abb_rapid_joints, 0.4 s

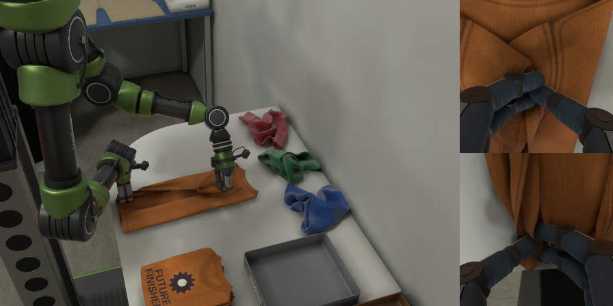R joints -66 -20 97 24 -43 141, 174 61 25, 0 0 -100, 3 -100 0, 0, tips 0 -7 142, 12 7 145, -12 8 145. L joints -20 9 68 41 -66 99, 482 2 29, 1 -1 -100, 3 -100 1, 0, tips 0 3 141, 12 -1 143, -12 -7 145. Torso joints 765. Base. Camera 147 -1087 1152, 23 72 -65, 95 -30 0
T_ROB_R: MoveAbsJ [-66.0,-20.1,97.1,24.1,-42.8,141.3], vmax, fine, tool0;
T_ROB_R: g_MoveTo 0.0;
T_ROB_R: Set_thumb [0.0,-7.1,142.5];
T_ROB_R: Set_index [11.5,7.0,144.6];
T_ROB_R: Set_middle [-11.5,7.9,144.6];
T_ROB_L: MoveAbsJ [-20.2,9.1,68.5,41.1,-65.9,98.6], vmax, fine, tool0;
T_ROB_L: g_MoveTo 0.0;
T_ROB_L: Set_thumb [0.0,2.6,141.4];
T_ROB_L: Set_index [11.5,-0.7,143.0];
T_ROB_L: Set_middle [-11.5,-6.6,144.7];
Set_torso [765.3];
Set_base [0.0,0.0,0.0];

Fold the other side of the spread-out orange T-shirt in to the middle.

T_ROB_R: MoveAbsJ [-65.3,-20.7,97.6,24.6,-42.9,140.3], vmax, fine, tool0;
T_ROB_R: g_MoveTo 21.5;
T_ROB_R: Set_thumb [0.0,-20.1,145.6];
T_ROB_R: Set_index [11.5,18.9,146.8];
T_ROB_R: Set_middle [-11.5,19.0,146.4];
T_ROB_L: Set_thumb [0.0,-18.0,127.5];
T_ROB_L: Set_index [11.5,13.8,134.4];
T_ROB_L: Set_middle [-11.5,13.7,134.1];
Set_base [0.0,-0.1,0.0];
